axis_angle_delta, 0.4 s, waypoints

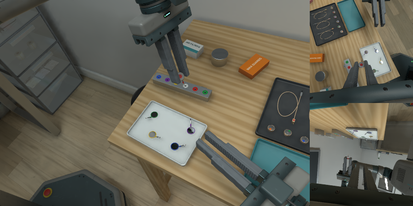R 627 -88 148, -42 91 -5, -91 -42 0, 14. L 631 93 160, 12 -29 -95, -86 -50 4, 20. Camera 538 -269 572, 3 59 -81, 96 -25 -15

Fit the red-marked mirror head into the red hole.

right position: 2.2 -4.8 0.2; rotation: -0.91 -0.42 0.05 8.4
left position: 5.2 4.9 -6.5; rotation: 0.71 0.43 0.56 22.2; gripper: 0.0
